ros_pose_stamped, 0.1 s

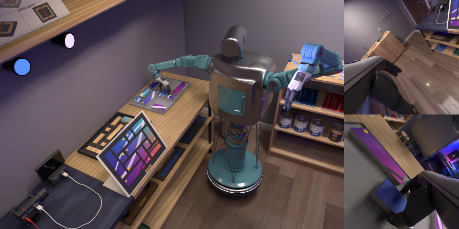R 95 -609 25, 12 1 -99, -10 100 0, 32, tips 15 14 124, 15 79 125, 6 44 74. L 386 416 510, 0 0 -100, -100 0 0, 96, tips 15 12 123, 21 -106 124, 4 -106 125. Base. Camera 1445 651 1271, -58 -52 -63, -61 79 -9
right_pose: {position: {x: 0.0953, y: -0.6094, z: 0.0250}, orientation: {x: -0.049, y: 0.997, z: 0.003, w: 0.061}}
right_gripper: {position: 0.0325}
right_thumb: {thumb_x: 0.0150, thumb_y: 0.0139, thumb_z: 0.1244}
right_index: {index_x: 0.0154, index_y: 0.0790, index_z: 0.1255}
right_middle: {middle_x: 0.0062, middle_y: 0.0438, middle_z: 0.0738}
left_pose: {position: {x: 0.3858, y: 0.4158, z: 0.5105}, orientation: {x: -0.707, y: 0.707, z: 0.000, w: 0.001}}
left_gripper: {position: 0.0960}
left_thumb: {thumb_x: 0.0152, thumb_y: 0.0120, thumb_z: 0.1231}
left_index: {index_x: 0.0212, index_y: -0.1056, index_z: 0.1242}
left_middle: {middle_x: 0.0041, middle_y: -0.1062, middle_z: 0.1253}
base: {forward: 0.0000, left: 0.0000, turn_left: 0.000}

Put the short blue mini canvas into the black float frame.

right_pose: {position: {x: 0.0956, y: -0.6095, z: 0.0248}, orientation: {x: -0.049, y: 0.997, z: 0.002, w: 0.061}}
right_gripper: {position: 0.0138}
right_thumb: {thumb_x: 0.0160, thumb_y: 0.0309, thumb_z: 0.1224}
right_index: {index_x: 0.0164, index_y: 0.0630, index_z: 0.1235}
right_middle: {middle_x: 0.0062, middle_y: 0.0437, middle_z: 0.0709}
base: {forward: -0.0002, left: -0.0001, turn_left: 0.000}
